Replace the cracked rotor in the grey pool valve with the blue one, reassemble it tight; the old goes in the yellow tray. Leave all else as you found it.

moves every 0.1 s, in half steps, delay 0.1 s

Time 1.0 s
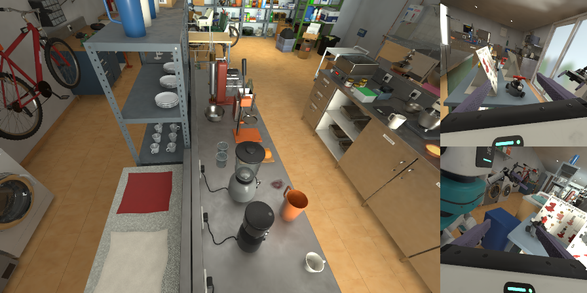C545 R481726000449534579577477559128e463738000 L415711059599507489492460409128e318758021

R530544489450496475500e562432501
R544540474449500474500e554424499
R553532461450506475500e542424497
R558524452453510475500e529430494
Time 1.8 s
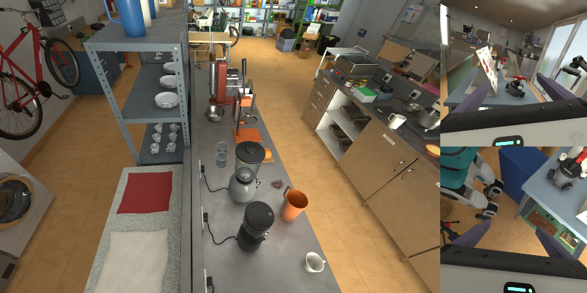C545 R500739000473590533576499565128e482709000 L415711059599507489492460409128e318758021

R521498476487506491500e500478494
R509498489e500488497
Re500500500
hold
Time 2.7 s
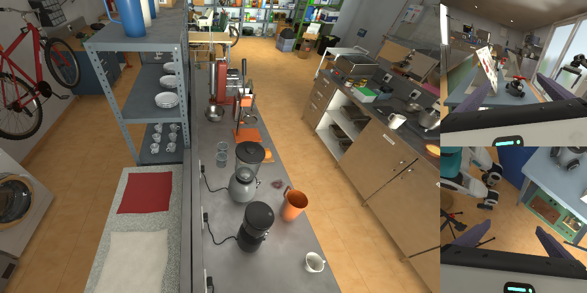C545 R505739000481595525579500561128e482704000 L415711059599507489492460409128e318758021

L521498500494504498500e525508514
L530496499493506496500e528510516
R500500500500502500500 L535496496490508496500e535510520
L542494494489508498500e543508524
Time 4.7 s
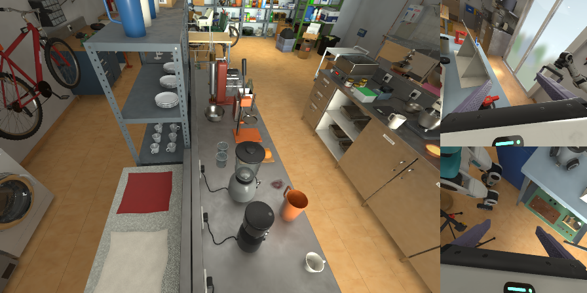C545 R505739000482595525580500560128e482704000 L484700024578532447469445422128e383737057

L548510478527494518500e544420520
L545510491528490516500e538420514
L540506500529486515500e532420512
L535506512529484512500e527422508
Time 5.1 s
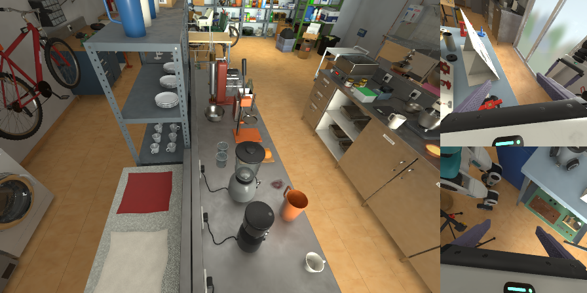C545 R505739000481595525580500560128e482703000 L495702019574553459480459411128e394719061

L530502523528484511500e519430506
R500500500 L526498531526484507500e517432502
L524496534524482505500e509440502
L519492536523482504500e510446498
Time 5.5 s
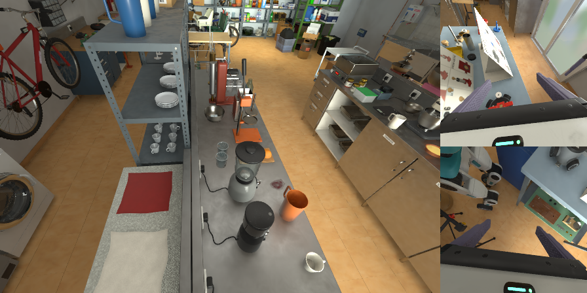C545 R505739000481595525580500560128e482703000 L502703023572566481494478403128e399702062

L514488536521484503500e507452498
L511488533517486502500e501458498
L508488528513488501500e503462497
L506490524510492501500e503476497
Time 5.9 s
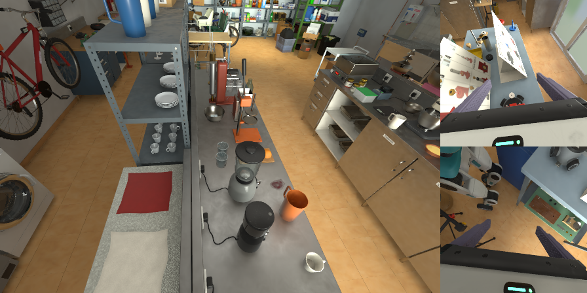C545 R505739000482595525580500560128e482703000 L506701031572570501507494400128e400691062

L504492517507494501500e503482497
L502496510e501490498
L500500503501498498500e500498500
L500500500501500498500e500498500
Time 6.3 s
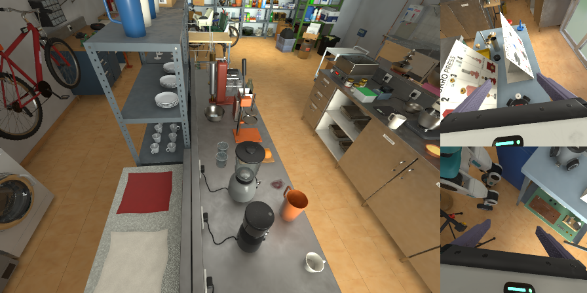C545 R505739000481595525580500560128e482703000 L507699035571570508512499401128e401687061

hold
hold
R506490508503506503500e503502503
R513478519508514507500e508496507
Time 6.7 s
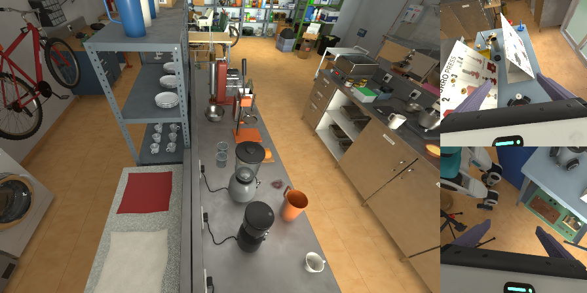C545 R505739000481595525580500560128e482703000 L507699035571569509512500401128e400687061

R522464530512522508500e512506513
R528456535515528507500
R530454539516530509500
R532452539518532507500
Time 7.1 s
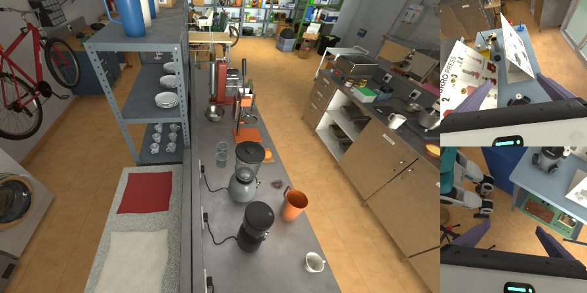C545 R510732000481592535588500547128e484705000 L507699035572569509512500401128e400687061

R532452539519532506500
R532452539517532504500
R534450540519532503500
R535450539520530501500
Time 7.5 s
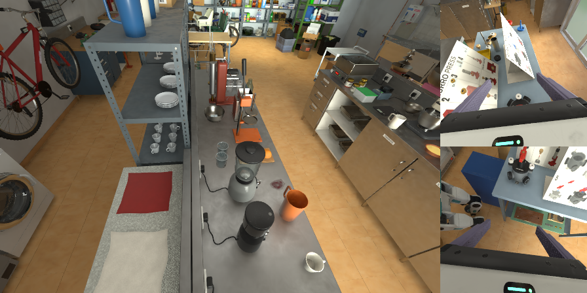C545 R517721000487585551597500524128e487706000 L507699035572569509512500401128e400687061

R535452536520530501500
R535452539520532501500
R535450539520530499500
R534454535518528497500
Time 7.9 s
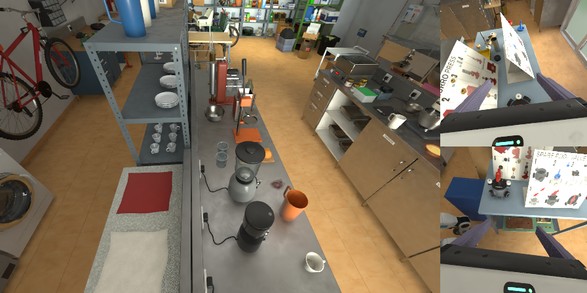C545 R524710000500576565600500500128e489707000 L507699035572569509512500401128e400687061

R527464526514524499500
R520476517510516498500
R509488508
R503496503501502498500
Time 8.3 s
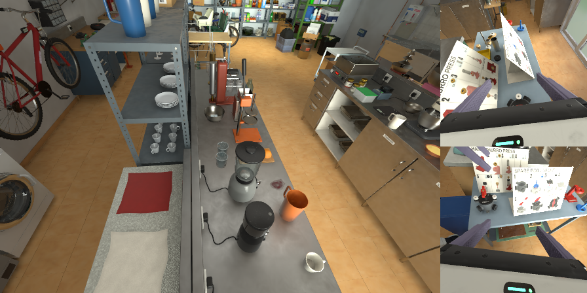C545 R530702000513569571598500482128e491707000 L507699035572569509512500401128e400687061

hold
hold
hold
B500500495
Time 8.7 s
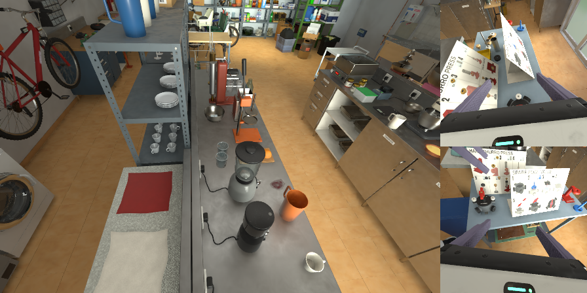C545 R531701000514568572598500481128e491707000 L507699035572569509512500401128e400687061

B500500485
B500500475
R500500497 B500500466
L501500498 B500500457
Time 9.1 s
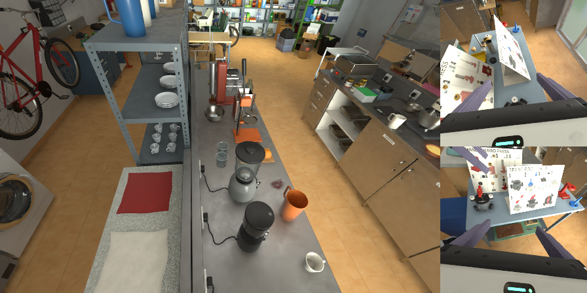C545 R531702000518568571597500476128e487707000 L512699028572569505507500400128e405687061

B500500448
R500500497 L501500496 B500500441
B500500435
B500500430
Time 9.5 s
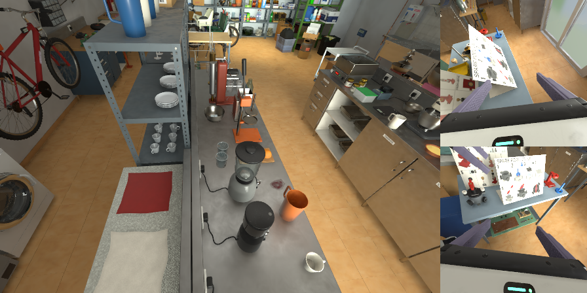C545 R529701000530568567592500460128e472706000 L524699004572569493490500401128e424687055

B500500426
B500500423
B500500422
B500500423
